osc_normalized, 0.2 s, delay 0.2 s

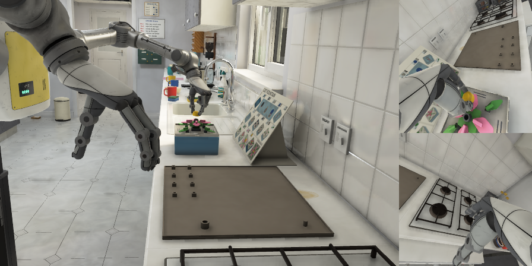R 547 -525 303, 0 0 -100, 98 -18 0, 104, tips 9 -10 133, 25 112 135, 6 113 135, -11 113 131. L 598 449 182, -13 -2 -99, -80 59 9, 12, tips 15 -31 134, 16 -69 135, 7 -49 68, -11 -47 60. Base. Camera 712 -1043 479, -6 97 -25, 100 7 3

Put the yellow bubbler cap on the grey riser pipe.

[0.001, 0.003, 0.001, 0.000, 0.000, 0.000, -1.00, 0.000, 0.000, 0.000, 0.000, 0.000, 0.000, 0.000, 0.000, 0.000, 0.000, 0.000, 0.000, 0.001, 0.041, -0.050, 0.000, 0.000, 0.000, 1.00, 0.000, 0.012, 0.006, -0.003, -0.007, 0.000, 0.000, 0.000, 0.000, 0.000, 0.000, 0.000, 0.000, 0.000, 0.000]
